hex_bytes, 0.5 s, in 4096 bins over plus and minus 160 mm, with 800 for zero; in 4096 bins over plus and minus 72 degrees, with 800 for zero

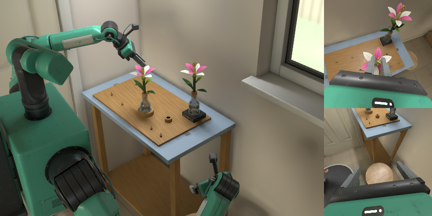R 124 1116 1177, -19 62 77, 92 -16 35, 110. L -119 935 1754, 61 79 9, 14 1 -99, 18. Base. Camera 1209, -2 56 83, 100 3 0

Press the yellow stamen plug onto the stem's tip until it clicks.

8008008008008008000007BF803863800800800FFF800800800
